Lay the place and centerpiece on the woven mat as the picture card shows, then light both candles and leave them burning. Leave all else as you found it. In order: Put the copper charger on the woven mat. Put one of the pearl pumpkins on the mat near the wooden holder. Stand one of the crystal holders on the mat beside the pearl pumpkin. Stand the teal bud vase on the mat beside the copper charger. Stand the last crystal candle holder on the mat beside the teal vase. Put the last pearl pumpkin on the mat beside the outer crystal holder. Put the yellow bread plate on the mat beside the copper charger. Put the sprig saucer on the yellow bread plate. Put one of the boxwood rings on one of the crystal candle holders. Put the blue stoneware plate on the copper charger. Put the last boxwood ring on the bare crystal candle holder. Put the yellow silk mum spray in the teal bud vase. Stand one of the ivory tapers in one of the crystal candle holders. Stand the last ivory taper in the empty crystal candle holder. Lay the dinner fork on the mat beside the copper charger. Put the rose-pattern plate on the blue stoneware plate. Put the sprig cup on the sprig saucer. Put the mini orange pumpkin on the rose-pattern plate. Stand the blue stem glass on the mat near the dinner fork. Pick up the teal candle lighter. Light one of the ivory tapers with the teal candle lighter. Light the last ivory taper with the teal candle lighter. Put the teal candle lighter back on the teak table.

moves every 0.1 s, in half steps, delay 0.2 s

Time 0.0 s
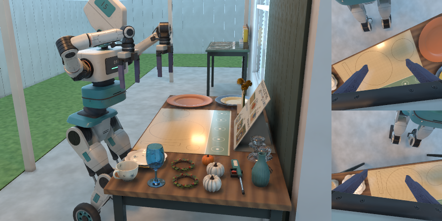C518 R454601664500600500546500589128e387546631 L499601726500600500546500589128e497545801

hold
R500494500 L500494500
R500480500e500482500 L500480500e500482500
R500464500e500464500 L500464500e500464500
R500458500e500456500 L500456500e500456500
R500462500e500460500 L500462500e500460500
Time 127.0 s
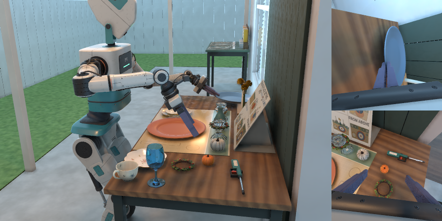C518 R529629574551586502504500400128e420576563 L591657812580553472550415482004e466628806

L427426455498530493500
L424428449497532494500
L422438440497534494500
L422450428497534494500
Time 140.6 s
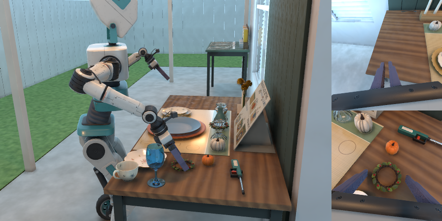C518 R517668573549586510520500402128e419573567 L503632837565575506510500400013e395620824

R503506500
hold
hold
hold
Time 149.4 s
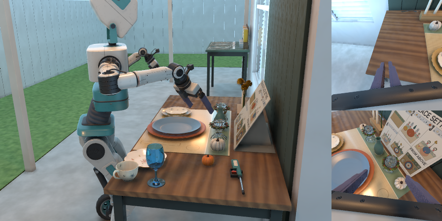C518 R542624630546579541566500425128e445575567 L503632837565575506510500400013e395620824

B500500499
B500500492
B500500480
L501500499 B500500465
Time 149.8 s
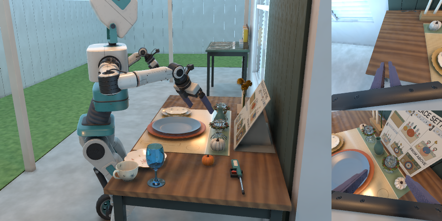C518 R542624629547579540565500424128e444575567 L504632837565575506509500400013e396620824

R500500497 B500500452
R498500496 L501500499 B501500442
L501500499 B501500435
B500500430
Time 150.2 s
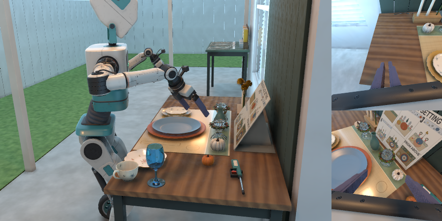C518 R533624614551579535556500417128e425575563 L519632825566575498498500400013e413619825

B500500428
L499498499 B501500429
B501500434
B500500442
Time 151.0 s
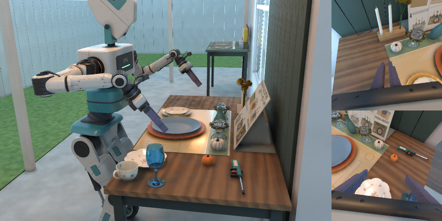C518 R492624575560579513521500402128e374575567 L558632775560576474461500408013e459619816

R503500503 L499500504
L500502503
hold
hold
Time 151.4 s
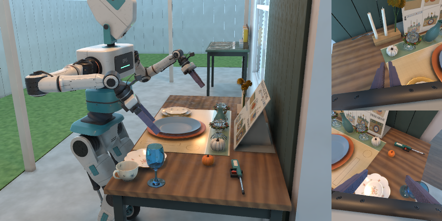C518 R489624573561579512519500402128e373575568 L559632772560575473458500409013e460619815

R500500500 L503498497499500499523
L511492483496500493500
L525486465493500487500
L543484444488502480500
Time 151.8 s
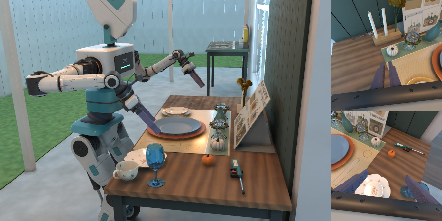C518 R489624573561579512519500402128e373575568 L560631771561575472458500409015e460620815

L556484429484502474500
L568492423482504469500
L572500425482506469500
L566508433485506472500
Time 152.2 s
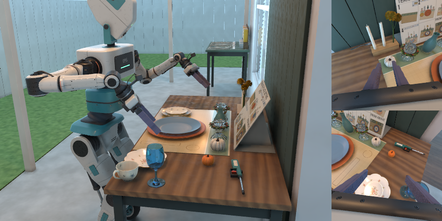C518 R489624573560579512519500402128e373575568 L570628758571561465457498410036e464625810

L557512444487506476500
L543512458490504482500
L535512469493502485500
L540514467491504483500
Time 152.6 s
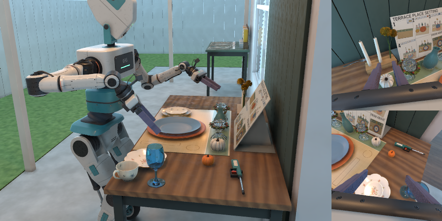C518 R489624573560579512519500402128e373575568 L584630745579543456453497412036e468632801

L553516456488508480500
L564520448487512476500
L567518448485512472500
L559514462485510475500e537500469
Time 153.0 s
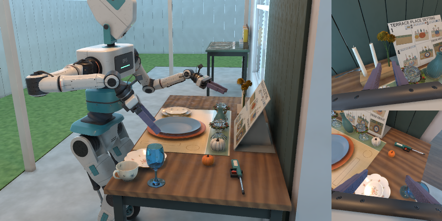C518 R489624573561579512519500402128e373575568 L594633736582528450448498415036e473635795

L550512479487510479500e533512454
L541508486490510482500e527520440
L530502492494508486500
L517498494496504490500
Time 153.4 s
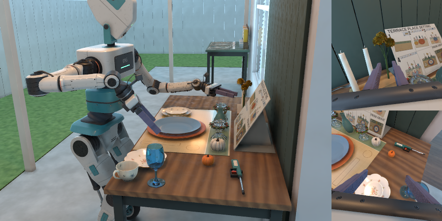C518 R489625573560579512519500402128e373575568 L607637729580509441441499419036e480637785

hold
hold
hold
L500500500
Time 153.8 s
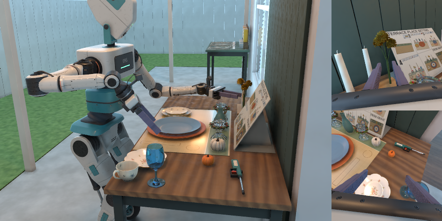C518 R489624573561579512519500402128e373575568 L610636728579502439439500421036e482638780

L506500494
L517500485
L526502478
L532502475
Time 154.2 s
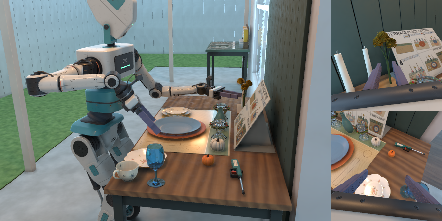C518 R489624573561579512519500402128e373575568 L611636727579502439439500421036e484638778

L528500477
L521500484500500500500
L512502490500500500496
L508502494
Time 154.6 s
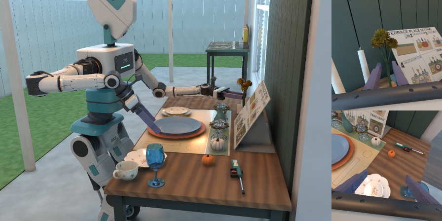C518 R489624573560579512519500402128e373575568 L616636722579502438438500421036e489636774

L504500498500500500496
hold
L500500500
L500500500500500500496
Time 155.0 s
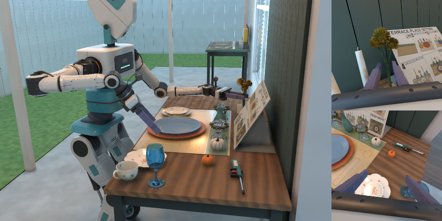C518 R489624573561579512519500402128e373575568 L618637721579502438438500421034e491636772

hold
L500500500500500500496
L500500500500500500496
hold
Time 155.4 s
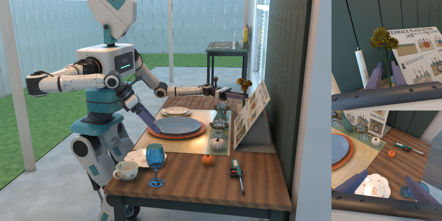C518 R489624573561579512519500402128e373575568 L618637721579502438438500421028e491636772

hold
L500500500500500500496
hold
L500500500500500500496
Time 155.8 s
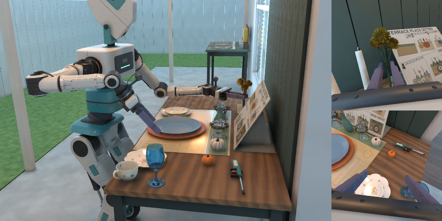C518 R489624573561579512519500402128e373575568 L618637721579502438438500421020e491636772

hold
L500500500500500500496
hold
L500500500500500500497
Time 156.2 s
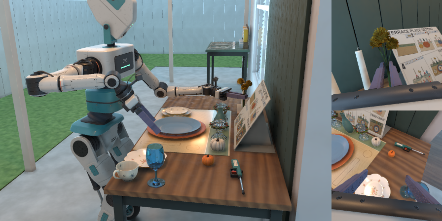C518 R489624573561579512519500402128e373575568 L618637721579502438438500421012e491636772

hold
L500500500500500500497
hold
hold
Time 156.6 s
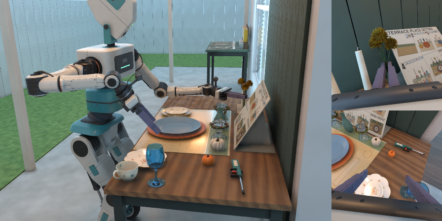C518 R489624573561579512519500402128e373575568 L618637721579502438438500421008e491636772

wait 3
L501500501
hold
hold
L500480500
L500460500
L500446500
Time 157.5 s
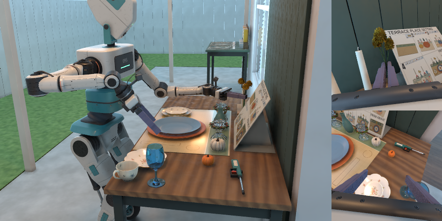C518 R489624573561579512519500402128e373575568 L619636721579502438438500421007e491635773

L497442497500502500500
L486442486500508500500
L470444474500516500505
L454444456500522500500
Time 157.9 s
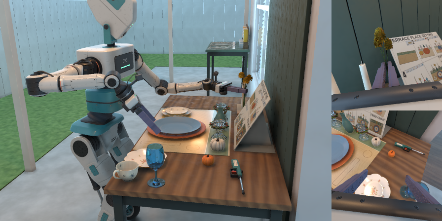C518 R489624573561579512519500402128e373575568 L618625721578502438438500422009e492631779

L439446442500524500505
L438454438500524500505
L441464443500520500505
L454472456499516499505
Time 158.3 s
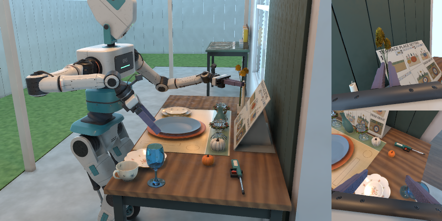C518 R489624573561579512519500402128e373575568 L607613710567502426426500433011e493628785

L467480468499512499500e498502496
L468480467500510500505e501502496
L459480459500512500500
L442474445500518500500
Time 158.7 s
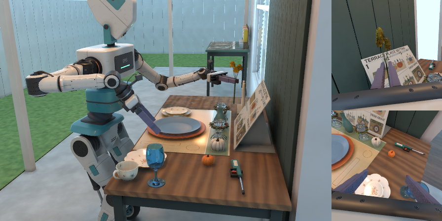C518 R489624573561579512519500402128e373575568 L599608702560502420420500440012e493628785

L432472435500520500500
L430480431500520500500
L435488435499520499500
L451494450500516500500
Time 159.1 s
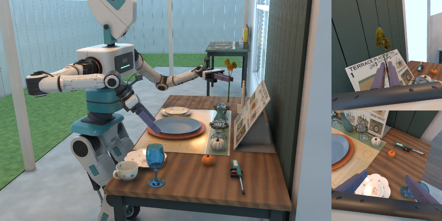C518 R489624573561579512519500402128e373575568 L585602688548502413413500451012e494627785

L467498468500512500500
L484500485
hold
L500500500
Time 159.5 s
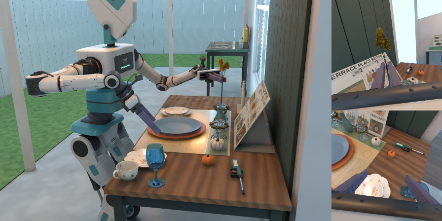C518 R489624573561579512519500402128e373575568 L576601679539502408408500461012e494628783

hold
L500504500
L500518500
L500536500
L501550499
